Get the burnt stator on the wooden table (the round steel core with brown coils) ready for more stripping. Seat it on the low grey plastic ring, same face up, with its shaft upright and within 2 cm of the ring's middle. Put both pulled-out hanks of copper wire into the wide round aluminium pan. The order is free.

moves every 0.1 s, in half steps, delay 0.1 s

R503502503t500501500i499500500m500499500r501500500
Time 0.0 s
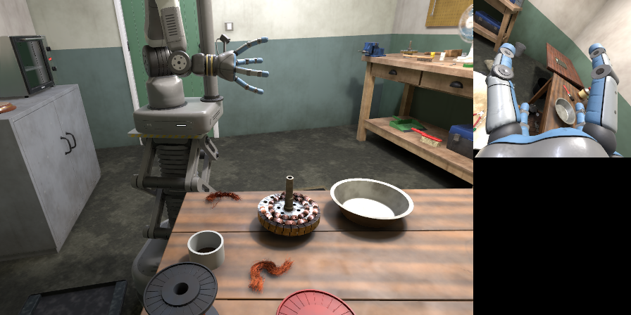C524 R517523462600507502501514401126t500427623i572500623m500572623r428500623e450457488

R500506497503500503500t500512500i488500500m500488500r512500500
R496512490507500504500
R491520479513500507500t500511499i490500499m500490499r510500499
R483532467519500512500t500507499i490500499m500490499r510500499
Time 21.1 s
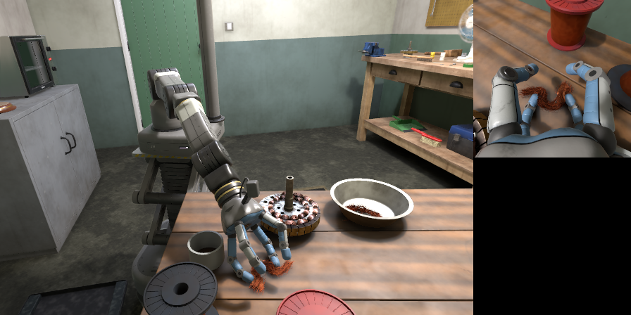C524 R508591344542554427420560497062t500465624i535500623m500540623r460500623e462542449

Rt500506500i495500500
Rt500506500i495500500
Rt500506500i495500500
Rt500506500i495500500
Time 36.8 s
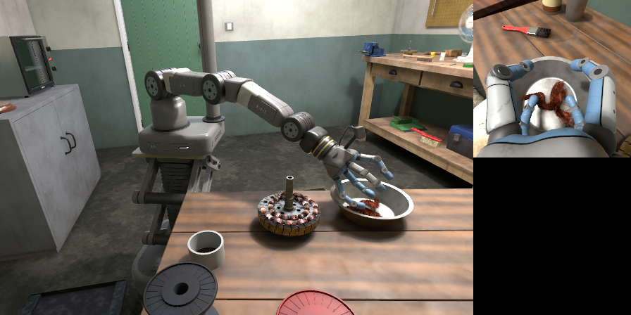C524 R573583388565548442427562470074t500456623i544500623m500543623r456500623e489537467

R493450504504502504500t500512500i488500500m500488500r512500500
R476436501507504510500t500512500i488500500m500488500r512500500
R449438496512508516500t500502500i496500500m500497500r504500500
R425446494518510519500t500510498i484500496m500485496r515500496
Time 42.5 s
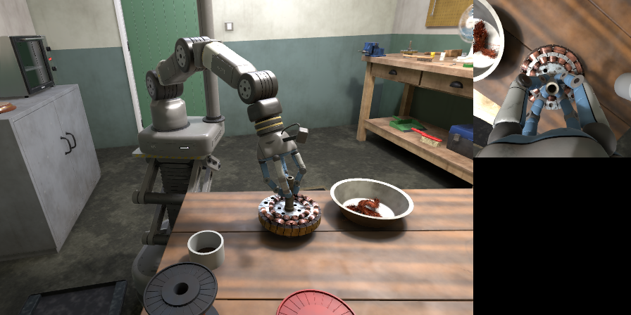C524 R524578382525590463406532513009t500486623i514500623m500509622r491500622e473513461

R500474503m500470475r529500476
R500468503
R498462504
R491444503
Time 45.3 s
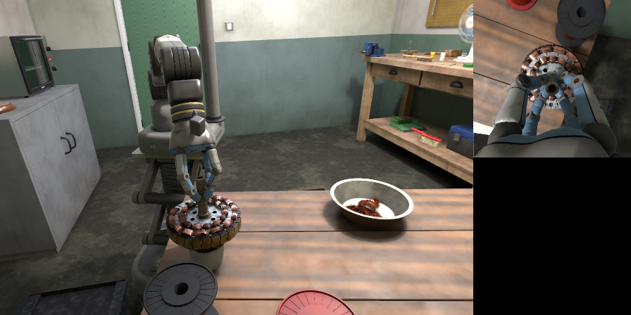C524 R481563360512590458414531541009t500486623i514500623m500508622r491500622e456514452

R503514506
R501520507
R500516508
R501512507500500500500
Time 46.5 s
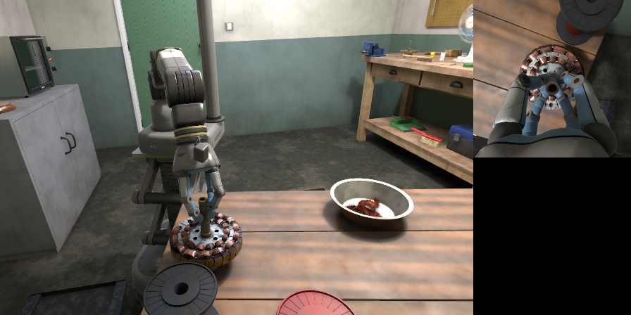C524 R481574359512590459414530541009t500486623i514500623m500508622r492500622e456519450

R501510507t500513493i481500489m500483489r516500490
R501508507t500501500i499500500m500499500r501500500
R500506508t500498500i502500500m500502500r498500500
R501504507t500496500i504500500m500504500r496500500
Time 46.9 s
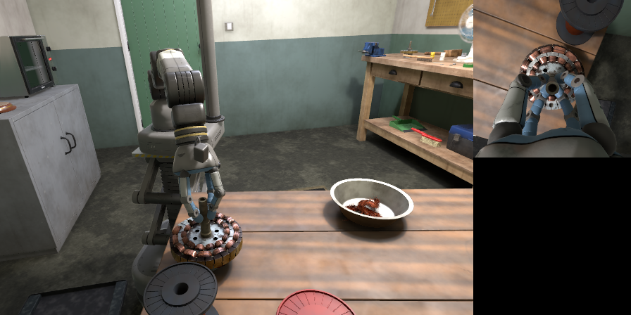C524 R481574359512590458414530541011t500485624i515500624m500509623r491500622e457520450

R501502507t500494499i506500499m500510500r491500500
R501500507t500493499m500511500r489500500
R500498508t500498500m500508501r492500501
R500498508i501500500
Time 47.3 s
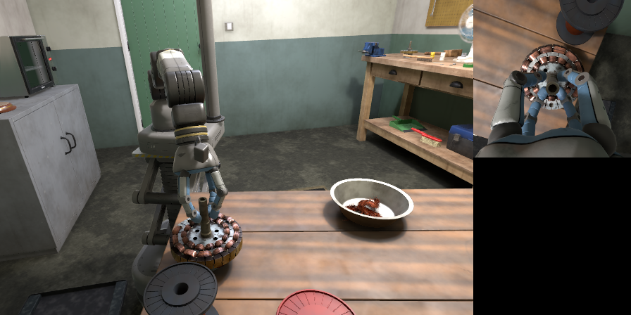C524 R481574359512590459414530541027t500478623i520500623m500518623r482500622e457520450

hold
R501500507i499500500
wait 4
R500502506
hold
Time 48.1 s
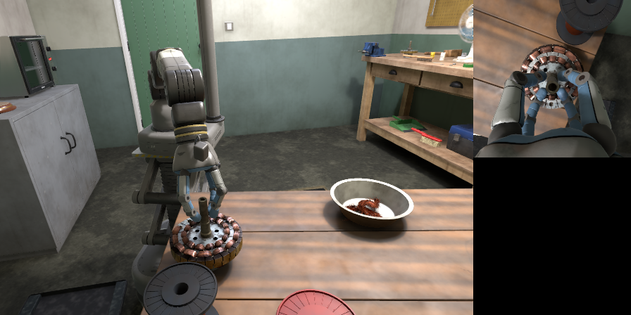C524 R481573359512590459414530541028t500480623i520500623m500520623r480500623e456520450

hold
R501502507
hold
hold
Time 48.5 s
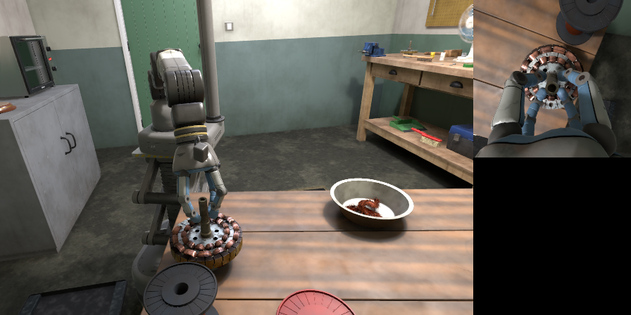C524 R481574359512590459414530541028t500480623i520500623m500520623r480500623e456520450

R501486510t500492500i508500500m500508500r491500500
R500472514501500501500
R497456520t500493500
R494444525i504500500m500504500
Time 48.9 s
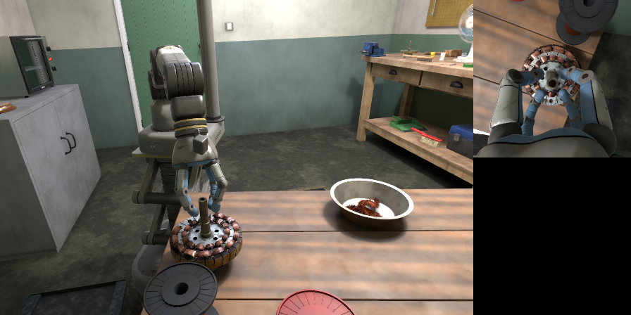C524 R481569360511591459414529542040t500473623i526500623m500526623r473500623e456519450

R492442538r499500500
R489444549
R487450556
R487458559
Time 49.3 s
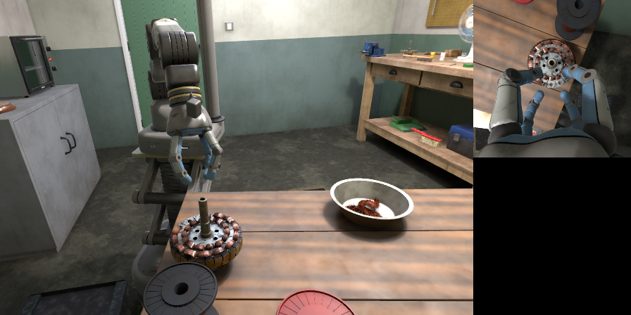C524 R478556368511591459414530541044t500471623i529500623m500529623r471500623e454504457

R492470546500500500500
R495480530
R498492516500500500500
R501498507
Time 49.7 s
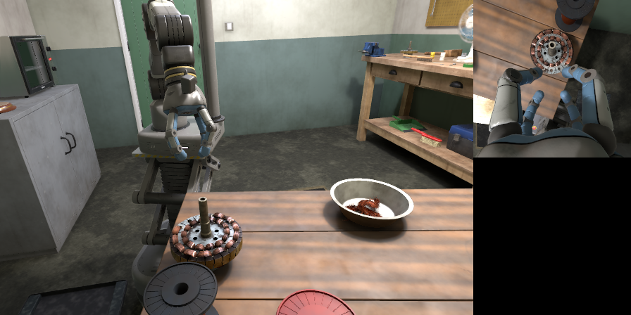C524 R476550376512590459414530541044t500471623i529500623m500529623r471500623e452492466

hold
hold
hold
hold
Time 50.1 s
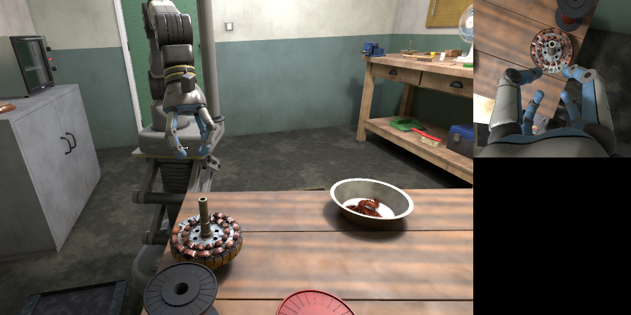C524 R476550376512590459414530541044t500471623i529500623m500529623r471500623e451491467

hold
hold
hold
hold
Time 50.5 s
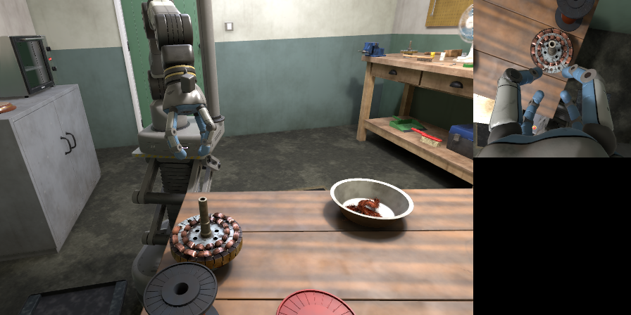C524 R476550376512590459414530541044t500471623i529500623m500529623r471500623e451491467

hold
hold
hold
hold
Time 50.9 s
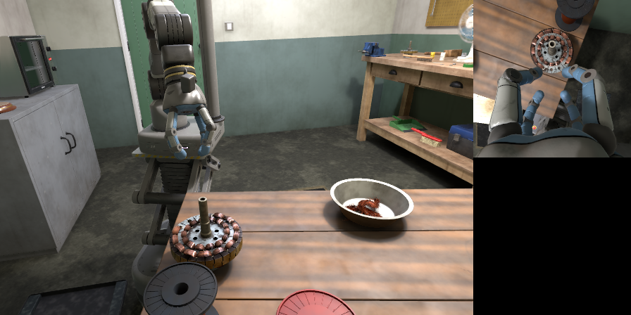C524 R476550376512590459414530541044t500471623i529500623m500529623r471500623e451491467

done
